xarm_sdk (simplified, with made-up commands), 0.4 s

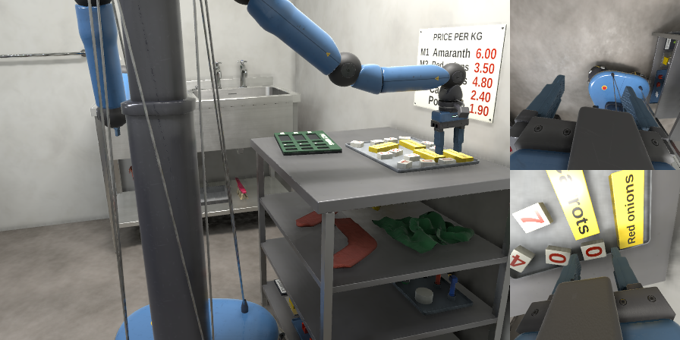R 135 -821 875, 2 -7 -100, 22 -97 7, 51. L 450 293 883, 0 0 -100, 0 -100 0, 94. Base. Camera -1142 -297 1216, 95 6 -30, 5 -100 -3
right.set_servo_cartesian([135.1, -820.9, 875.1, 176.1, -0.1, 12.8])
right.set_gripper_position(466)
left.set_servo_cartesian([450.1, 293.2, 883.4, -180.0, 0.0, 0.0])
left.set_gripper_position(850)
base.move(0.0, 0.0, 0.0)

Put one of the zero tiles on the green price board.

right.set_servo_cartesian([134.6, -820.7, 871.5, 176.1, -0.1, 12.8])
left.set_servo_cartesian([449.7, 293.2, 882.6, -180.0, 0.0, 0.0])
base.move(-0.1, 0.0, 0.0)
